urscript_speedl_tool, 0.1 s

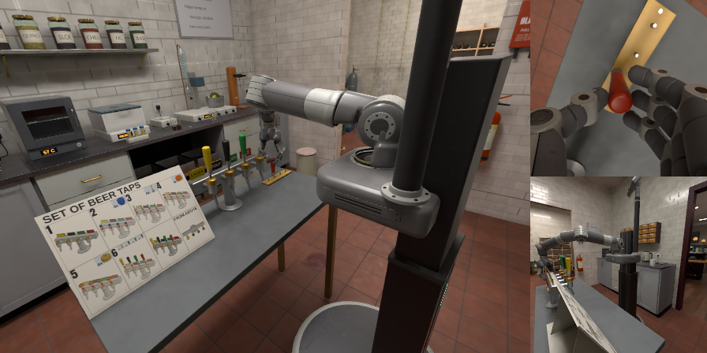R 10 477 1258, 4 100 -1, 96 -4 -26, 24, tips 0 -23 175, 30 19 177, 0 24 178, -30 17 177. Base. Camera 1392, -3 42 91, 100 6 0

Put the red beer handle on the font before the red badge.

speedl(in_tool([-0.045, 0.003, -0.207, 0.00, 0.00, 0.00]), a=5)
rq_move(241)
set_thumb([0.000, 0.000, 0.000])
set_index([0.000, 0.000, 0.000])
set_middle([0.000, 0.000, 0.000])
set_ring([0.000, 0.000, 0.000])
set_base([0.000, 0.000, 0.00])
